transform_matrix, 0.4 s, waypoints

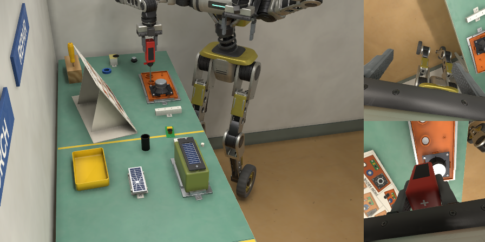R 350 -242 228, 0 -1 -100, -71 70 -1, 42. L 356 191 386, 0 0 -100, 0 -100 0, 110. Base. Camera 2006 805 1090, -74 -39 -54, -47 88 1
right matrix: -0.702 -0.713 0.005 0.350 -0.713 0.702 -0.006 -0.242 0.001 -0.007 -1.000 0.228; gripper: 0.042
left matrix: 1.000 0.002 0.000 0.356 0.002 -1.000 -0.001 0.191 0.000 0.001 -1.000 0.386; gripper: 0.110
base: 0.000 0.000 0.000

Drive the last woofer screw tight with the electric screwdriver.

right matrix: -0.701 -0.713 0.003 0.351 -0.713 0.701 0.002 -0.242 -0.004 0.000 -1.000 0.213; gripper: 0.032
